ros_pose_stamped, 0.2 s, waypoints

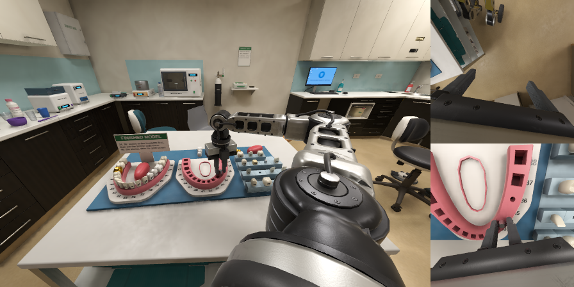R 315 -481 918, 0 0 -100, -62 -78 0, 20. L 377 298 1241, 0 0 -100, 0 100 0, 110. Base. Head -58 28. Camera 88 -77 1284, 47 -75 -47, -85 -53 0
right_pose: {position: {x: 0.3145, y: -0.4806, z: 0.9176}, orientation: {x: 0.944, y: -0.331, z: -0.002, w: 0.001}}
right_gripper: {position: 0.0196}
left_pose: {position: {x: 0.3770, y: 0.2981, z: 1.2406}, orientation: {x: -0.001, y: 1.000, z: 0.000, w: 0.000}}
left_gripper: {position: 0.1100}
base: {forward: 0.0000, left: 0.0000, turn_left: 0.000}
head: {pan: -1.014, tilt: 0.488}

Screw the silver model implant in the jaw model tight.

right_pose: {position: {x: 0.3144, y: -0.4805, z: 0.9174}, orientation: {x: 0.997, y: -0.075, z: 0.001, w: -0.002}}
left_pose: {position: {x: 0.3769, y: 0.2982, z: 1.2405}, orientation: {x: -0.001, y: 1.000, z: 0.000, w: 0.000}}
base: {forward: -0.0002, left: 0.0000, turn_left: 0.000}
head: {pan: -1.013, tilt: 0.488}
